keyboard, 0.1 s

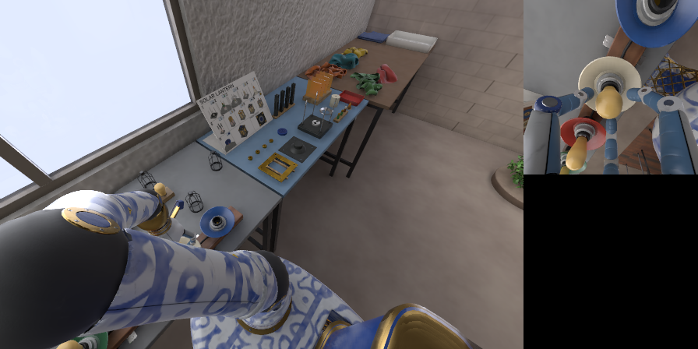R -265 647 254, -1 100 1, 74 1 -67, 55, tips 0 -36 147, 30 18 146, -30 19 147. Base. Camera 1602, 0 76 65, 100 0 0

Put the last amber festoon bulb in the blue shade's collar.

> a2 r14 w3 q1 z6 index -1 0 1
